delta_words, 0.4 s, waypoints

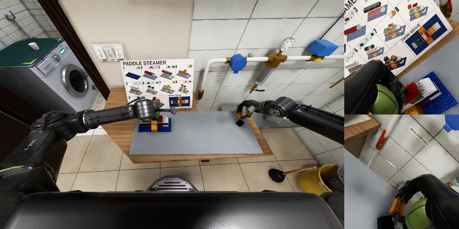R 402 541 393, -1 100 1, -9 -1 100, 26, tips 14 27 124, 24 68 125, 6 68 125, -10 43 56, -22 42 51. L -81 511 361, -1 100 2, -2 2 -100, 0, tips 22 -44 80, 18 -44 123, 6 -44 75, -10 -40 66, -22 -39 59. Base. Head 0 54. Camera 609, 0 81 59, 100 0 0

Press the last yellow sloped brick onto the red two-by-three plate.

R away 1 close 15t503530488i497485496m500485494r500499500l500500500 L up 18 near 2 tipaway 0t501499500i497488504m501501501r500500500l501501500 B500500500
